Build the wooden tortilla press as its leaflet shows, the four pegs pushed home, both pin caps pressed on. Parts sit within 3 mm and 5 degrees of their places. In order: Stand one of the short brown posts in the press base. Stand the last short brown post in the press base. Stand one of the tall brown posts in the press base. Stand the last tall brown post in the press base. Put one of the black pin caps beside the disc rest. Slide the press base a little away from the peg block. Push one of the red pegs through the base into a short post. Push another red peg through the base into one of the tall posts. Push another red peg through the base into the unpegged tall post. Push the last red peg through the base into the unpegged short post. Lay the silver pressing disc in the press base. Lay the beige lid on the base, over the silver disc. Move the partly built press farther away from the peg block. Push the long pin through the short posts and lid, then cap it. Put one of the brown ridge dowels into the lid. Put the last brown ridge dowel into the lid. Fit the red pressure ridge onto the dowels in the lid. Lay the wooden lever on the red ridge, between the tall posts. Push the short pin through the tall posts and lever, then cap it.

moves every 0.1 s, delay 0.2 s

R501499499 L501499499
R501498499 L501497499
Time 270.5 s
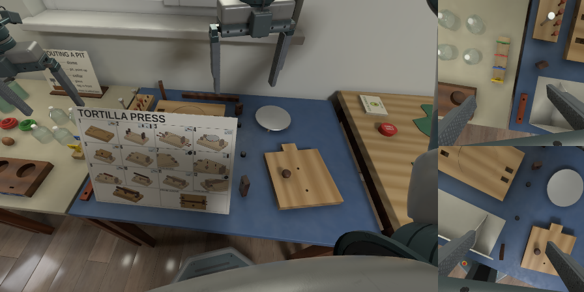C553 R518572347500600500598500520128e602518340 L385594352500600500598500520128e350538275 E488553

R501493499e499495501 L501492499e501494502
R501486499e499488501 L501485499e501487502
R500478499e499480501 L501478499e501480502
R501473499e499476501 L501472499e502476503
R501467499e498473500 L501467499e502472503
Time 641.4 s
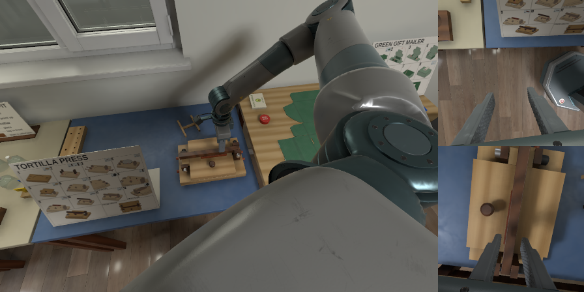C557 R505674360500600500485500599036e573559376 L352621249500600500596500528059e351560164 E461557

R501506499
R501511499
R500516500
R500519499
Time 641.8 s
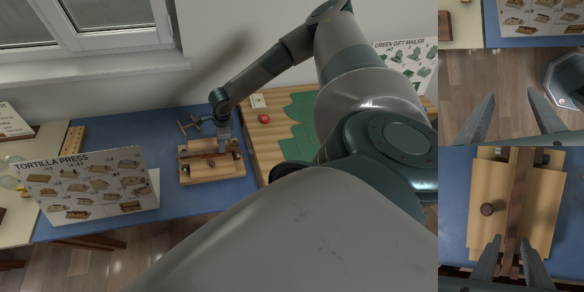C557 R505676360500600500485500599036e573560376 L352621249500600500596500528059e351560164 E461557

R501521499
R501517499500500501500
R501513499
R501507499
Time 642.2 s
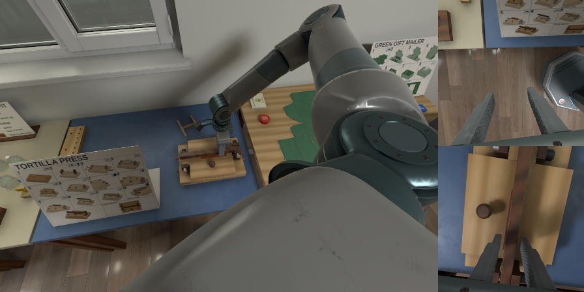C557 R505683360500600500485500599036e571565376 L352621249500600500596500528059e352560164 E461557

hold
hold
R500500500
R500500500500500500464
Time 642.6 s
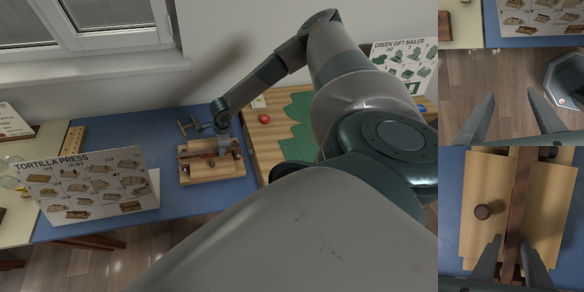C557 R505685360500600500485500599036e570566376 L352621249500600500596500528059e352560164 E461557

hold
hold
R501499499
hold
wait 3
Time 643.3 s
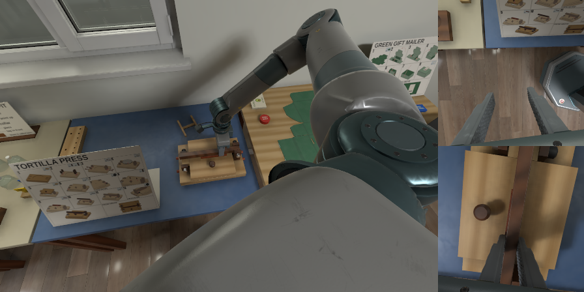C557 R505685359500600500485500599021e570566376 L352621249500600500596500528059e352560164 E461557

R501499499
hold
R501499499500499500500
hold
R501499499
hold
hold
R501499499
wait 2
R501499499500500500510
R501499499500500500509
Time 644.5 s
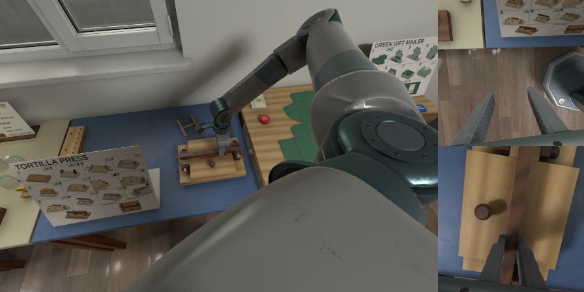C557 R505685359500600500484500599021e570566376 L352621249500600500596500528059e352560164 E461557

hold
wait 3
R501494500
R501488500
R501478500500501500500e506485501
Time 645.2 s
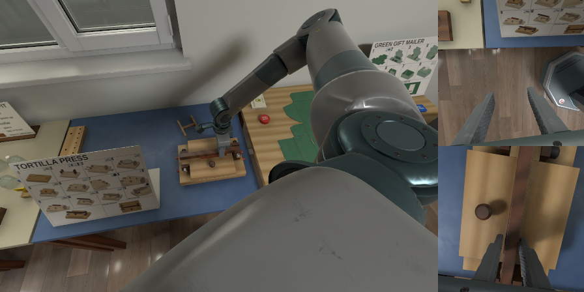C557 R505685359500600500484500599030e570566376 L352621249500600500596500528059e352560164 E461557

R503469500500502500500e509481500
R506460500500506500500e517478498
R509455500500510500500e524476496
R513452500500515500500
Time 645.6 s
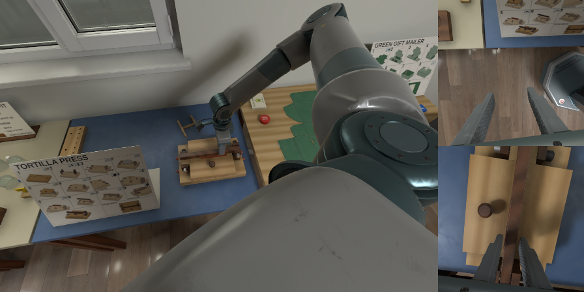C557 R505677360500600500486500599030e574560376 L352621249500600500596500528059e352560163 E461557

R516451501500519500530
R518450501500521500500
R519450501500521499500
R518450501500521499500
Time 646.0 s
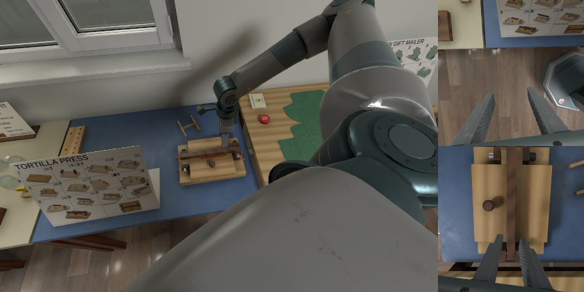C557 R510660360499600500505500600047e586552372 L352621249500600500596500528059e352560164 E461557

R518450501499521499500
R518450501499521500500e527483485
R518450501499521500500e528486484
R518452501500520500500e523487485
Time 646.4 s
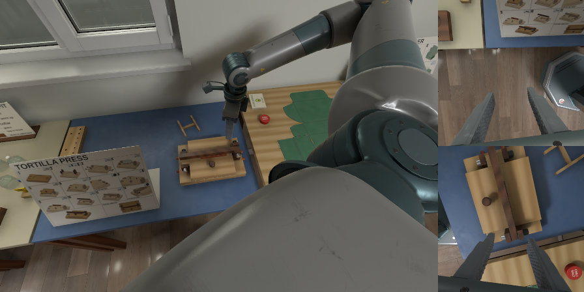C557 R516642361499600500531500595060e598547367 L352621249500600500596500528059e351560164 E461557

R516457500500519499500e521493487
R512465500500515499500e514493491
R509476500500510499500
R505486500500505499500
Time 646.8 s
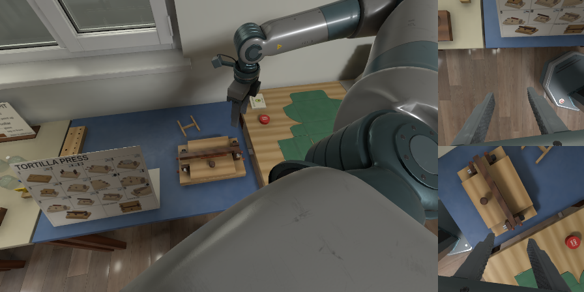C557 R521626361499600500553500585060e606544361 L351621249500600500596500528059e351561164 E461557

hold
hold
hold
hold
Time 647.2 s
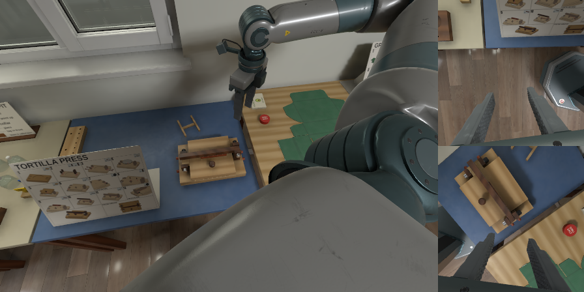C557 R523621361500600500558500581060e607543360 L351621249500600500596500528059e351560164 E461557

hold
hold
hold
hold
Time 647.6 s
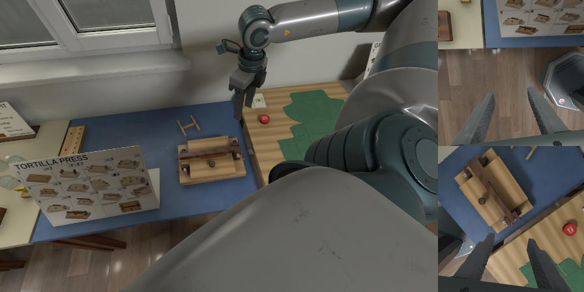C557 R523621361500600500558500581060e607543360 L352621249500600500596500528059e351560164 E461557

hold
hold
hold
hold
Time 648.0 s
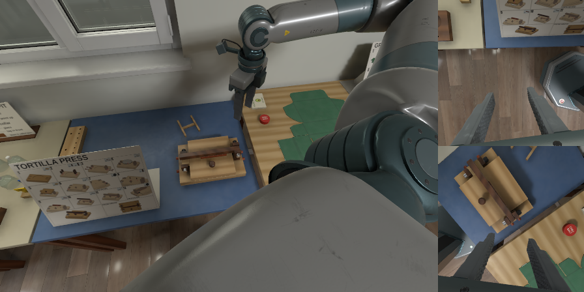C557 R523621361500600500558500581060e607543360 L352621249500600500596500528059e351560164 E461557

done
